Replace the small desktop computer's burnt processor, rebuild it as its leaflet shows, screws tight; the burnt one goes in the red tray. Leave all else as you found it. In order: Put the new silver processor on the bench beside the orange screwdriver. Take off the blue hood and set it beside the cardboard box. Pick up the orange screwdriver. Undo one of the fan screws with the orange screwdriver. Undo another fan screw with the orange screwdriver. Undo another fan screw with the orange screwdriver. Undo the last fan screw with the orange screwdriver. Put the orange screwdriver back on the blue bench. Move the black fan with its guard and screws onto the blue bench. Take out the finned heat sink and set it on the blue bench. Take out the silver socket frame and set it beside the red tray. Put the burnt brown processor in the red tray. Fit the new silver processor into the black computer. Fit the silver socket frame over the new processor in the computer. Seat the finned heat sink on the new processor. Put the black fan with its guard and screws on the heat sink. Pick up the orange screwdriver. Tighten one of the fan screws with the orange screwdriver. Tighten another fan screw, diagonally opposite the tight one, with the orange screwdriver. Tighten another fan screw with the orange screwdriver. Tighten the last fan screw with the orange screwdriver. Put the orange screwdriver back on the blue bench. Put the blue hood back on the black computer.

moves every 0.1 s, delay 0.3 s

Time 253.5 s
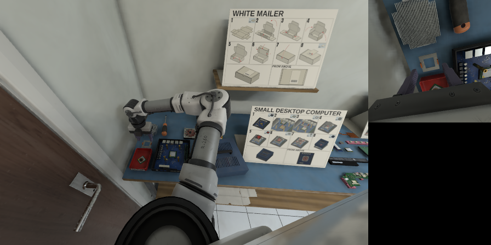C545 R444647356500600500600500494062e525563328 E484545

hold
hold
R500508500
R500516500
R499519500
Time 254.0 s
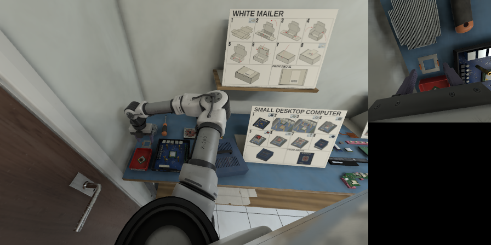C545 R445649356500600500600500494065e526564328 E484545

R499516500
R500509500
hold
hold
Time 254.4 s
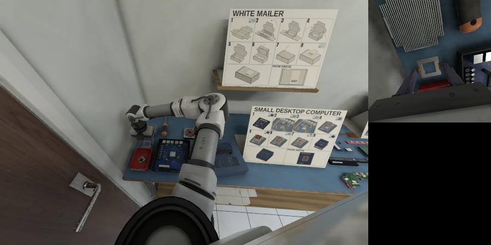C545 R444655356500600500600500494065e525567329 E484545

R500500500500500501460
R500500500500500500460
R500500500500500500460
hold
hold
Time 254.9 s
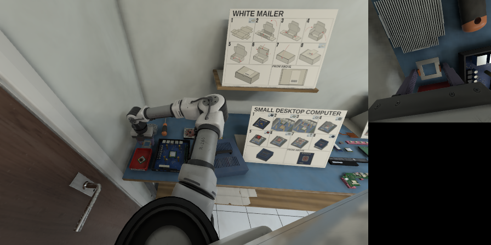C545 R444657356500600500600500494065e525568329 E484545

hold
R500500500500500500460
R500500500500500500490
R500500500500500500490
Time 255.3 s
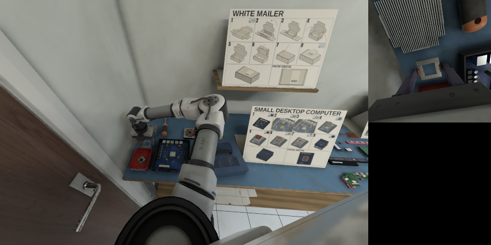C545 R444657356500600500600500494063e525568329 E484545

R500500500500500500490
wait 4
R500492500
R501482499
R505471497
R511465494
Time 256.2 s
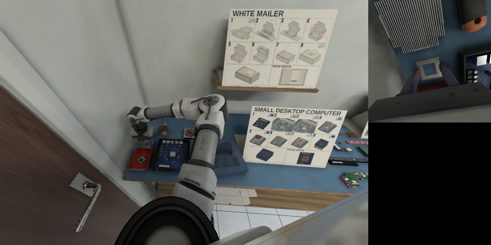C545 R444656356500600500600500494053e525568329 E484545

R524468489
R536476483
R544483479
R545486479e542490471
